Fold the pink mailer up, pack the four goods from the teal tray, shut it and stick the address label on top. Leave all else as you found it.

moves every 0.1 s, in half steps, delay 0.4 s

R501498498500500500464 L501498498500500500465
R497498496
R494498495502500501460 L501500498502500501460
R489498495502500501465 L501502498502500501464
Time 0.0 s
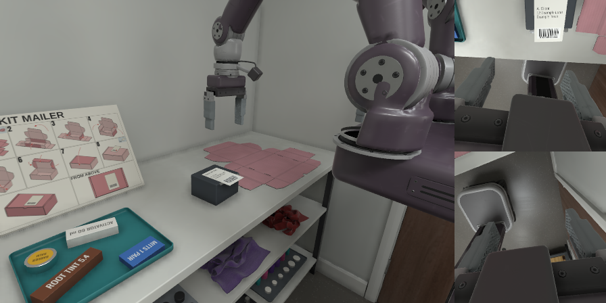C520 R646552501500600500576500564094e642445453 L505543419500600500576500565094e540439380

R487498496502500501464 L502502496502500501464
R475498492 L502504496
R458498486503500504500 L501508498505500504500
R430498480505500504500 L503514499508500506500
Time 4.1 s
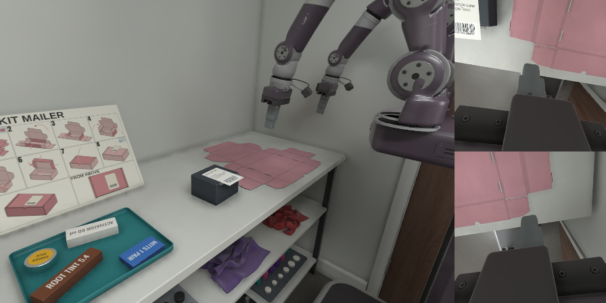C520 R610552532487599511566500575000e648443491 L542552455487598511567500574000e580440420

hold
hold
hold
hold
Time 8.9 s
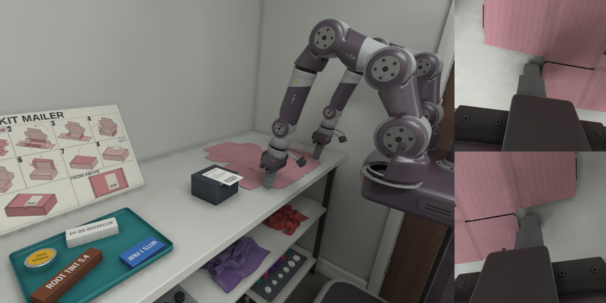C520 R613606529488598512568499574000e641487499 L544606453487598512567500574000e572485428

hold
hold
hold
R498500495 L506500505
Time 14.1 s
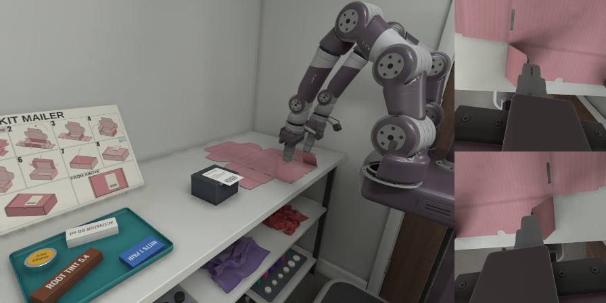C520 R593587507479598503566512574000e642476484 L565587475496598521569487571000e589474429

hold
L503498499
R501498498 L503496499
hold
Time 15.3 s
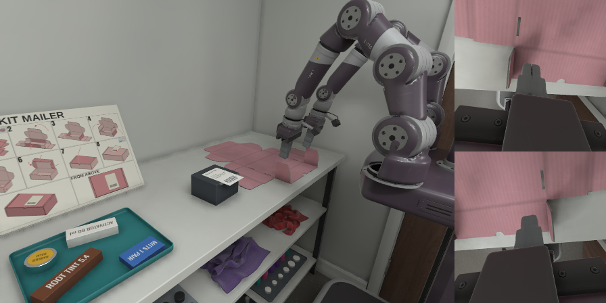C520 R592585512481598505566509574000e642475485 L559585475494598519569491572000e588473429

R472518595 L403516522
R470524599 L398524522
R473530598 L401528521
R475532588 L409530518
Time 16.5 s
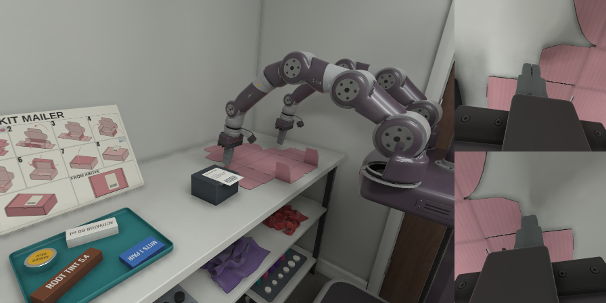C520 R576600563487599511568500573000e625505514 L507601488488599512568500573000e558504442

L500506500
hold
R501508498
hold
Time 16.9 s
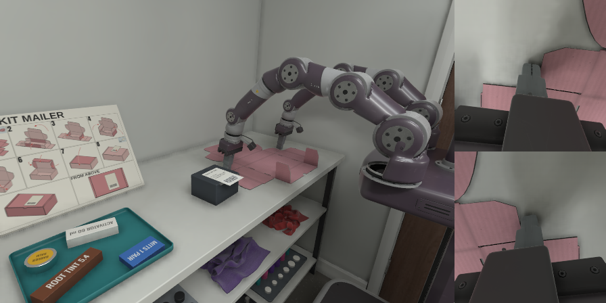C520 R576606563487598512568500573000e624509515 L508606487487598512568500573000e557507443

hold
R497504496 L503500504
R494500495 L505498507
R491500491 L508496511
R492500489 L509496509
R494500490
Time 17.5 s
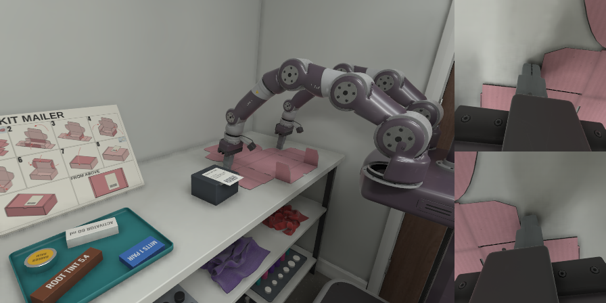C520 R576606563487598512568500573000e623510516 L508606487487598512568500573000e556508443

R494498490 L507496503
R495492491 L507492503
R495486491 L506486505
R494482490 L508480506
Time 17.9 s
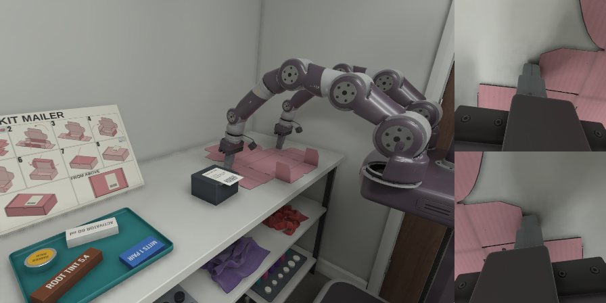C520 R575606562488598512568499573000e623509515 L509606489487598512568500573000e557508444

R492480489 L508480506
R492480489 L510482507
R491480487 L512480508
R489480486 L513480511
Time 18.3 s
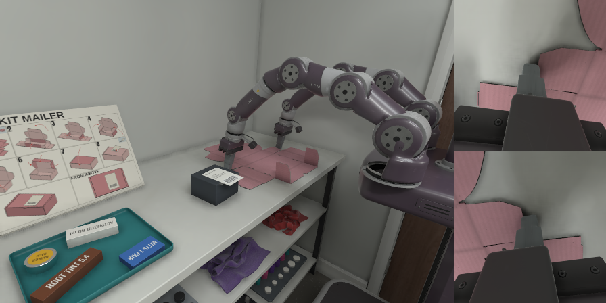C520 R575604562488598513568499573000e623508514 L509605489486598511568501573000e558507444

R490480484 L514480511
R486482482 L515482514
R488486483 L514486513
R501498498493500505500 L499498497508502493500
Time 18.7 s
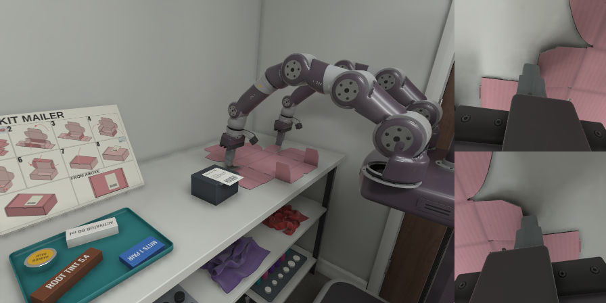C520 R574600561488598513568499573000e623506513 L509600490486598511568501573000e559504443

R517514515488498512500 L485514481512502488500
R521528521484496515500 L480528477516502485500
R519536516484496515500 L485534481518504486500
R509534504488498512500 L496534494513504491500
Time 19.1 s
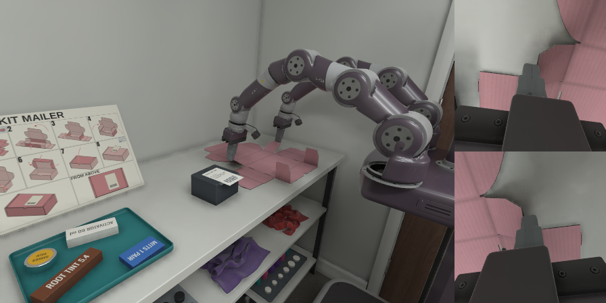C520 R573595559488598513568499573000e623503511 L511595492486598511568501573000e561502444

R496526494 L507526503507502495500
R491510487498500504500 L514510509504500497500
R488492483497498505500 L514492513504500497500
R488478483495498506500 L515478514504502495500
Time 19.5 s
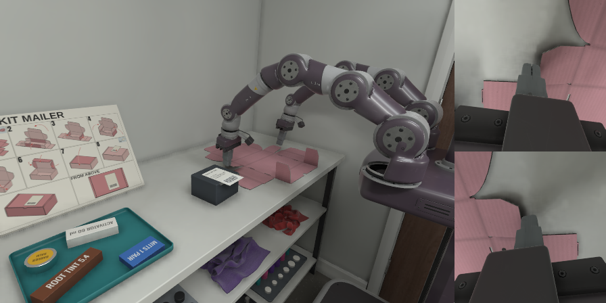C520 R576601563479598502566513574000e627508518 L507602488497598522569486571000e554506439

R487470480493498505500 L517468515507502495500
R483468476 L520466519
R480468473 L524468523
R474470467501500498500 L529470527497500501500
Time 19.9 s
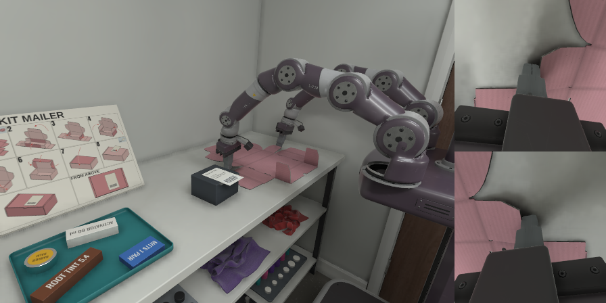C520 R574604561474597499564518574000e627509519 L509604490500597526569482570000e554508439

R468470465504500495500 L532470531494500504500
R465474458508500493500 L539474539492500507500
R463484453509502491500 L544484543492498507500
R459500451505502494500 L545498544493498505500
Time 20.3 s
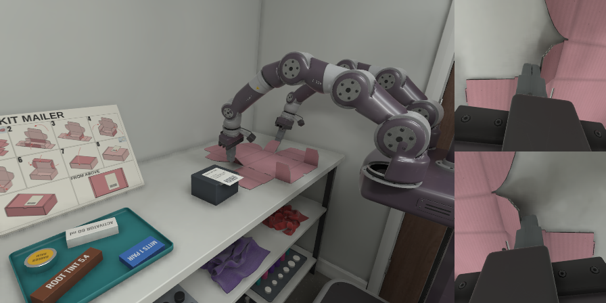C520 R571597558472596496564522574000e627505516 L513597493502596529569478569000e556504439

R457516451504500497500 L544514546
R461530457503500499500 L540530541499500502500
R470538466 L534540532
R480538477 L524538520
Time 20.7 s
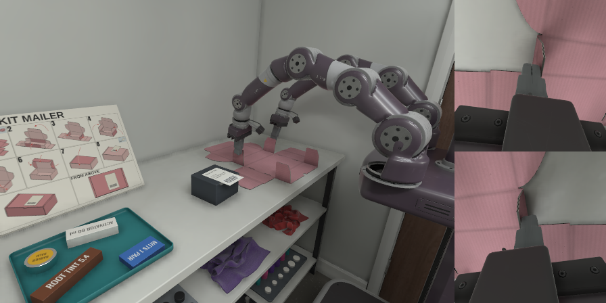C520 R563592549477597501565514574000e622502509 L521592502497597523569485571000e563500445

R490534484 L514532511
R497518492 L506518505
R502502496 L502502501
R504482502 L498482495
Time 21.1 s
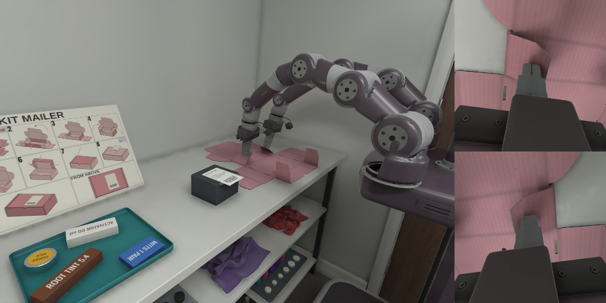C520 R555598540479598503566512574000e616506504 L529598511496598521569488571000e567505451

R508466506 L495466491
R510454507 L494454490
R510446507 L493448488
R513440511 L491440487
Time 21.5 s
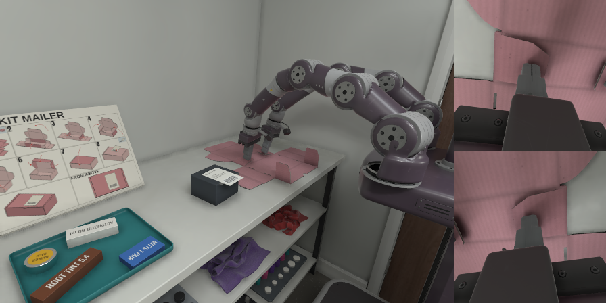C520 R553603538479598503566512574000e614509504 L531603513496598521569488571000e568508453

R512436512 L489438486
R510458507 L494458490
hold
hold
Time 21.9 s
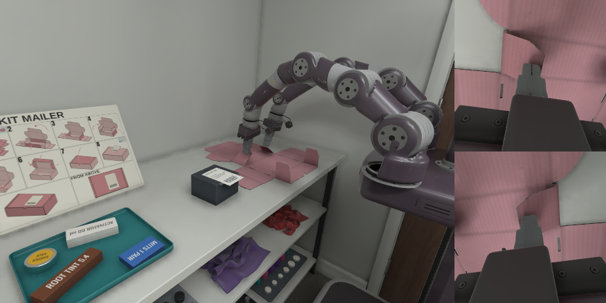C520 R555594540479598503566512574000e617503504 L529594511496598522569487571000e568502450

L501500498
R501498498
hold
hold
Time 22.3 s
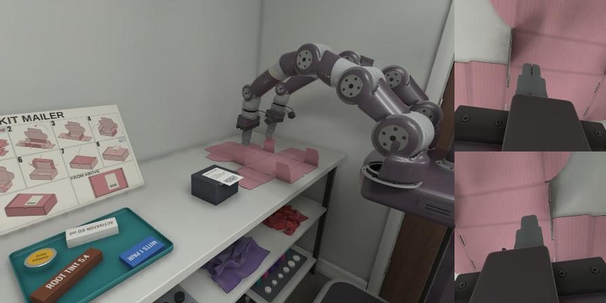C520 R557585542479598503566512574000e620499503 L527585509496598522569487571000e568498448

R488496543509500504500 L542504491492498503524
R477494584517502510500 L582508486483498507540
R479496585521502512500 L595510488482498509540
R484502566521502512500 L588512489482498509538
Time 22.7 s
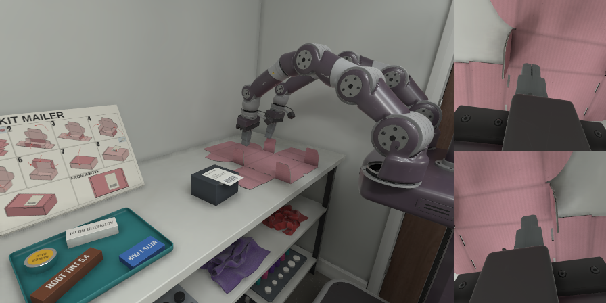C520 R556585542479598503566512574000e619499503 L527585509496598521569487571000e568498448

R491522533514502509500 L573516491481498507500
R497544505 L559520497484498506515
R498560495 L542538505489498504500
R500564491 L525552512497500501508
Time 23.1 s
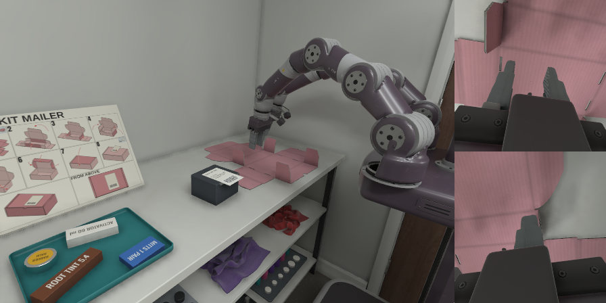C520 R553585555474596513566508575000e618504508 L541587507491599513568497573042e577493449

R502542492 L514554513
R500512496 L510546507
L505534503
L503526499
